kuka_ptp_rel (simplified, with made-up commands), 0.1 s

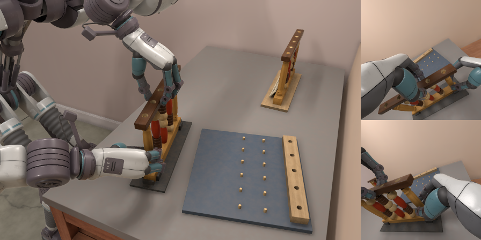R joints 82 74 -66 119 -76 21 -141, 655 -174 101, -9 85 -51, 100 10 -2, 16, tips 22 38 153, 30 75 155, 6 75 154. L joints 135 21 -93 119 66 -99 106, 633 -82 219, 1 3 -100, -98 -20 -2, 23, tips 21 -34 153, 33 -78 155, 9 -78 154. Torso joints 376. Base. Camera 1012 -674 627, -38 73 -57, 89 46 0

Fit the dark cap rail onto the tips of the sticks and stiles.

R: PTP_REL {A1 -0.02, A2 0.01, A3 0.01, A4 -0.02, A5 0.10, A6 0.00, A7 -0.10}
R: GRIP(1.6)
L: GRIP(8.4)
